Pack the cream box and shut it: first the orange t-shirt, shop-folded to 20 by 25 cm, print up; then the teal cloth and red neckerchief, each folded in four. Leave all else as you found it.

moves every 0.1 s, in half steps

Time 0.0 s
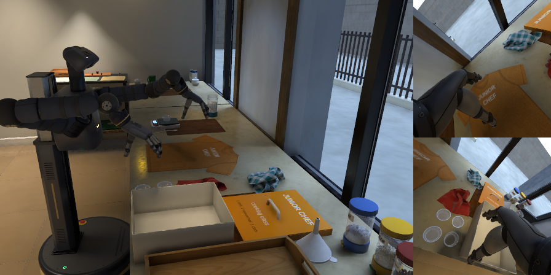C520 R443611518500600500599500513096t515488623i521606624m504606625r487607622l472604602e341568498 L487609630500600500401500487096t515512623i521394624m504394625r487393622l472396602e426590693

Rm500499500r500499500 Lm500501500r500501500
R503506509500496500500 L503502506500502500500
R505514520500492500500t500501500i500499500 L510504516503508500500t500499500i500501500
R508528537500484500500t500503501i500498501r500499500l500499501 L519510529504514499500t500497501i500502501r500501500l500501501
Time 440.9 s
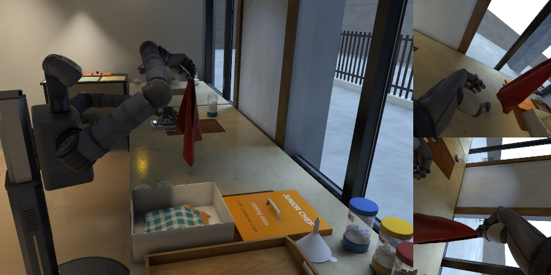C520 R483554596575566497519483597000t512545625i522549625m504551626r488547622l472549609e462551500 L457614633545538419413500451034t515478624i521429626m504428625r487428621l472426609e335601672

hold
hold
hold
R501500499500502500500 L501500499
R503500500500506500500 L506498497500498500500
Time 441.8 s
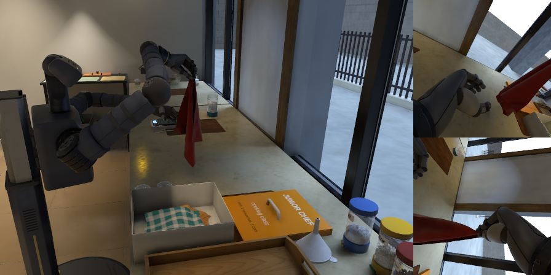C520 R484555596575566492525483595000t512545625i522549625m504551626r488547622l472549609e461550503 L459614633548538421414501448034t515478624i521429626m504428625r487428621l472426609e337600672

R508500503500514500500 L513498493503492497500
R508500503500514500500 L514498492503492497500
R508502503500514500500 L513498490503492500500
R507502504501514499500 L513498490503492500500e511488500
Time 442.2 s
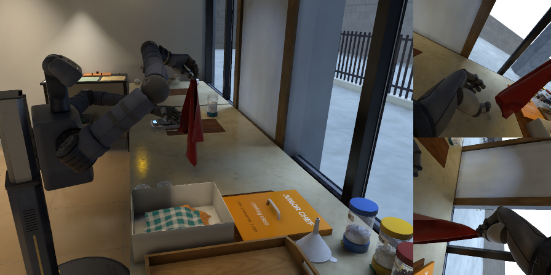C520 R486555597573566484536483592000t512545625i522550625m504551626r488547622l472549609e459549508 L463614631553539425418503443034t515478624i521429626m504428625r487428621l472426609e339597672

R508502503501514499500e488490517 L514498492501492499500e514496500
R507500504500514500500 L514498492501492499500e513510502
R510500504500514500500 L513500493503492497500e514514500
R510502504499514499500 L513500493503492497500
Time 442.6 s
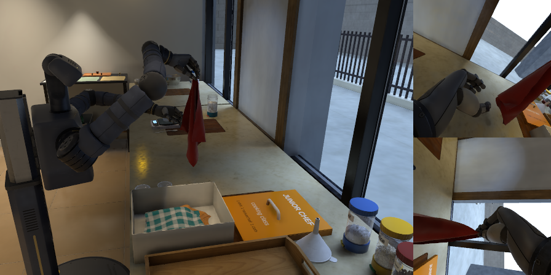C520 R488555598571566476545482587000t512546625i522550626m504551626r488547622l472549609e457547512 L466614629558539429421506439034t515478624i521429626m504428625r487428621l472426609e342598672

R510502504499514499500 L514498492501492499500
R507500504500514500500 L514498492501492499500
R508502503500514500500 L514498492503492497500
R508502503500514500500 L514498492503492497500
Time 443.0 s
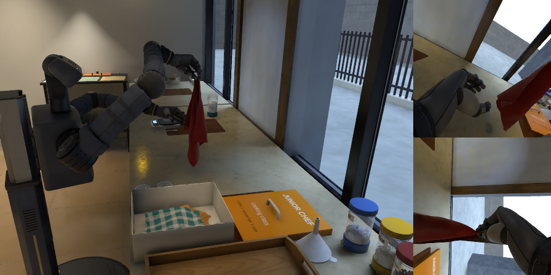C520 R490555598569566470553483583000t513546625i522550626m504551626r488547622l472549609e454547516 L469614628562540432424507435034t515478624i521429626m504428625r487428621l472426609e346601672

R510502504500514500500 L514500492501492499500
R510502504500514500500 L514500492501492499500
R508502503500514500500 L513498493501492499500
R508502503500514500500 L513498490501492499500
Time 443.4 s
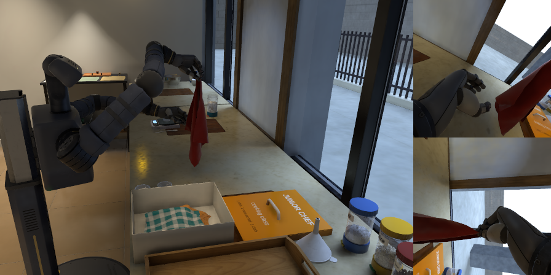C520 R492556599565566462563483576000t513546625i522550626m504551626r488547622l472549609e452547521 L472614627567540437429509430034t515478624i521429626m504428625r487428621l472426609e350604672

R510502504501514499500 L513498490503492497500
R510502504501514499500 L514498492503494497500
R510500504500514500500 L514500492503494500500
R508500503499512499500 L514500492501492499500
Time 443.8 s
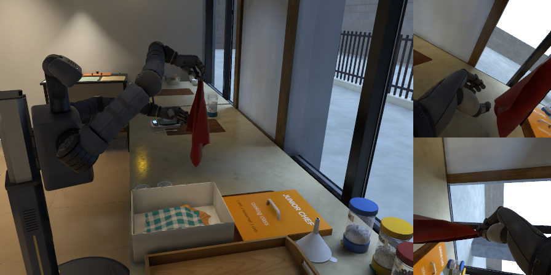C520 R494557600560566455570482569000t513546625i522551626m504551626r488547622l472549609e450548527 L475613625570540442433511427034t515478624i521429626m504428625r487428621l472426609e354606671

R508502503499512499500 L512498492503492497500
R507502502500512500500 L510498493501494499500
R506500503500510500500 L509498495501496499500
R503500503500506500500 L509500497501496499500
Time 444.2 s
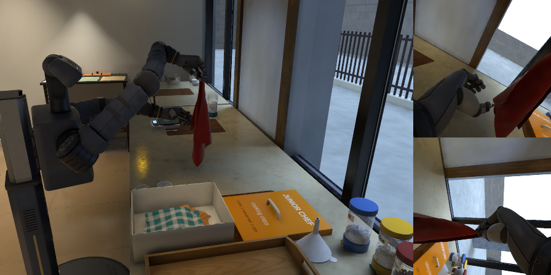C520 R495557600556566450576483563000t513546625i522551626m504551626r488547622l472549609e448549531 L478613624574540445436513424034t515478624i521429626m504428625r487428621l472426609e358608670

R501500501
hold
hold
hold
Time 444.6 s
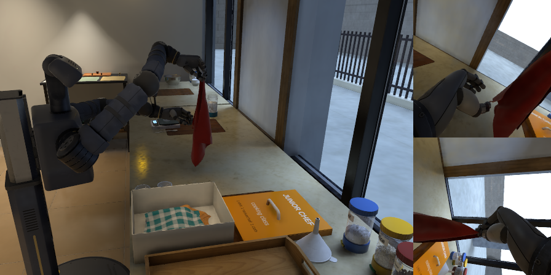C520 R496557600556566450576483562000t513546625i522551626m504551626r488547622l472549609e447549532 L479613624574540446437514423034t515478624i521429626m504428625r487428621l472426609e358608670

hold
hold
hold
hold
